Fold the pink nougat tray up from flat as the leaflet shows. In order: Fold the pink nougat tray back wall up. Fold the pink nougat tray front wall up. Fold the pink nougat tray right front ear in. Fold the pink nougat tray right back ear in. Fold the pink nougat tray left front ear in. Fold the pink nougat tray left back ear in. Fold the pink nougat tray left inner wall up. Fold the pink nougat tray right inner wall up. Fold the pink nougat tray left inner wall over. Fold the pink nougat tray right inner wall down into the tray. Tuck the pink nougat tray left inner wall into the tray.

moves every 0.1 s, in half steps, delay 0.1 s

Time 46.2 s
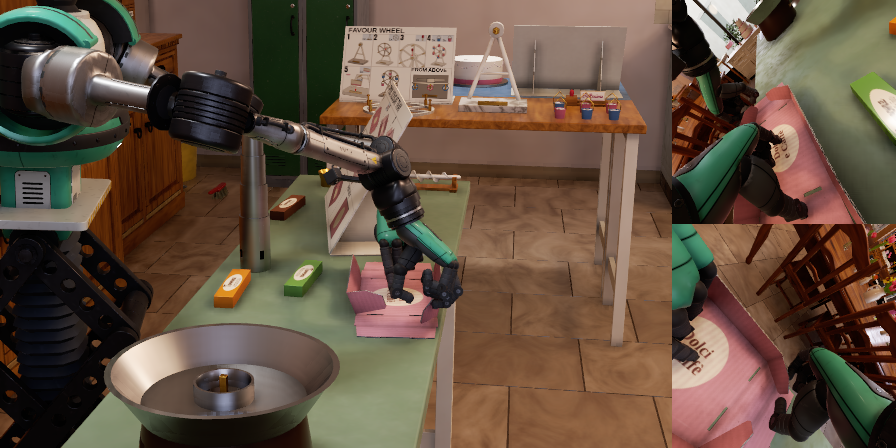C516 R529641632476595479597524501016t518526607i517569608m506544574r490540566l479539560e459558587 L523646676508600503497497600064t515506624i515398625m506456574r490460566l479461559e452586739

R474504533510500507500 Li499496498
R488504534510500504500
R498504532510500502500 Li499495497
R501502513504500502500
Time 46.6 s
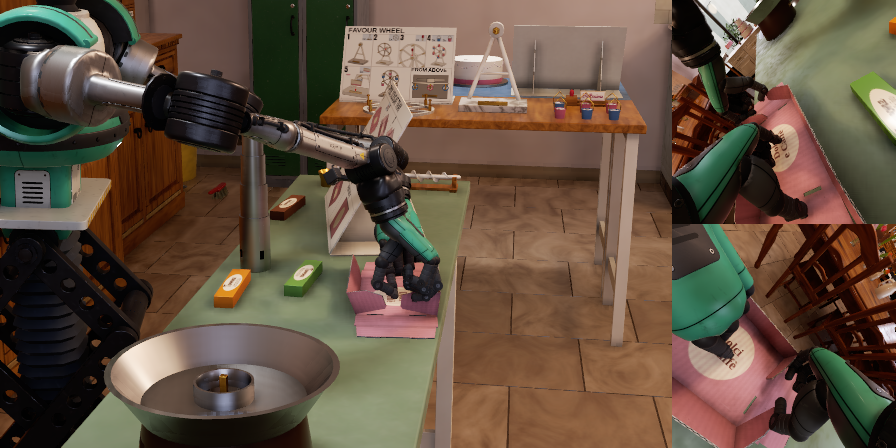C516 R524641639474595485596527503016t518526607i517569608m506544574r490540566l479539560e459558587 L523646676508600503497497600064t515506624i515397625m506456574r490460566l479461559e452586739

R502500479496500501500
R505500468493500501500 Li499494497
R506502480
Li500494497
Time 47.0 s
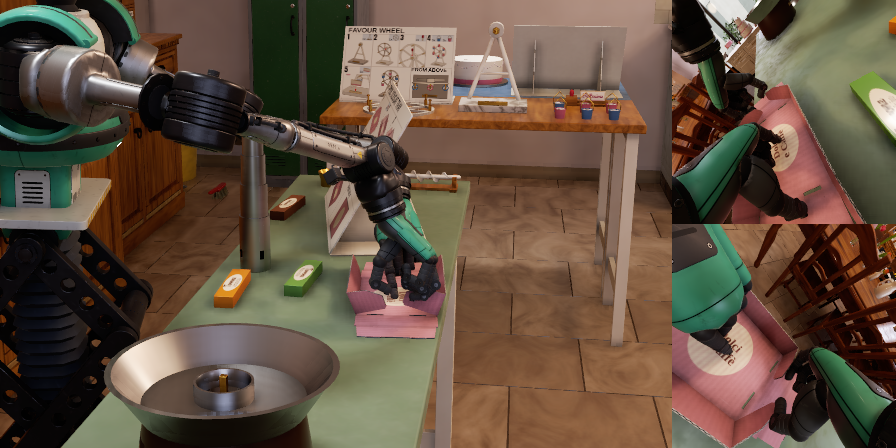C516 R524640636474595484596527502015t518526607i517569608m506544574r490540566l479539560e458558585 L523646676508600504496497600064t515505624i515397624m506456574r490460566l479461559e452586739

R507504499499500501500 Li500494497
Li500494497
Rt500499500 Lt503499501i500495497
R507488499t499493501i499506500 L500526506t503503499i499490495
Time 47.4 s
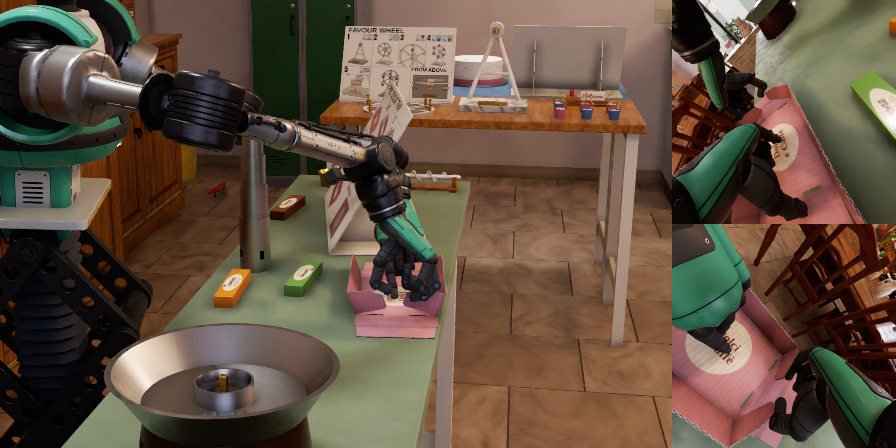C516 R524640636474595483596527502015t518526607i517569608m506544574r490540566l479539560e458558585 L523646676508600504496497600064t516505624i515396624m506456574r490460566l479461559e452586739

R507464499t498489502i498511502e499478493 L501502507i499489495
R506456503503490500500t497488506i498513507e495474486 L503478509i500489494
R500464508506476497500t498491506i499509507e489482480 L503452506t500501501i500493497e506480524
R497474520510466496500 L498442507504490499500t497489502i500507503
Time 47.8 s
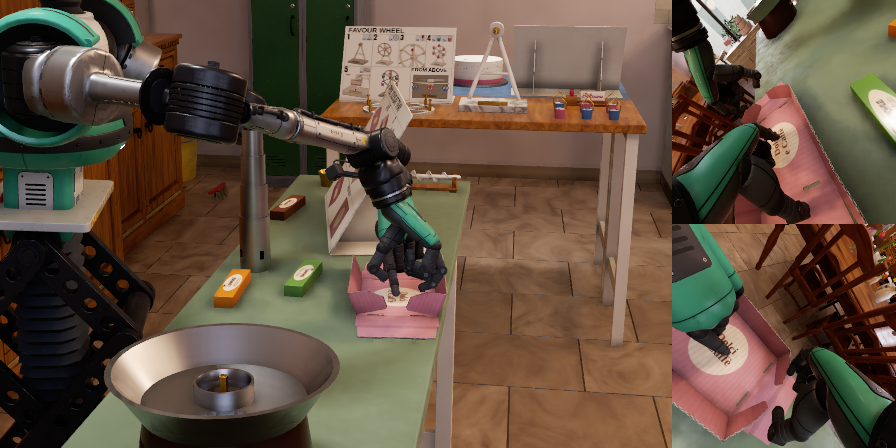C516 R525634636475595483596527507033t515514611i515581613m506544574r490540566l479539560e457555584 L524644677507600505496495600070t518507623i515389621m506456574r490460566l479461559e452586741

R495484530511462495500t499498502 L494450506507476499500t497485497i500516504
R495498538511462495500t500499501 L491462508506468500500t498487494i500517504
R498504538511462495500 L491464514506464500500t499490488i500511501
R499512537510464496500 L487470521507464499500t500491485i500510495
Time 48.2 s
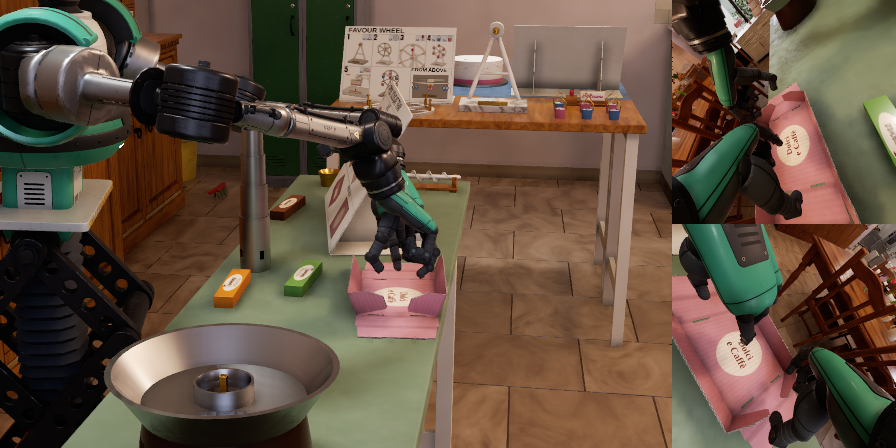C516 R524631642483597484591522535038t515510614i515583615m506544574r490540566l479539560e456554581 L522634679506599509478492597047t515492620i515405625m506456574r490460566l479461559e452583748

R498518535510464496500 L481474524507464499500t501488488i500512488
R496524531513462496500 L477482528508464500500t501487493i501513483
R498526527513462496500 L475492532508464500500t501492498i502510487
R498532521511464495500e500520503 L474502533508464500500t501495500i502510494
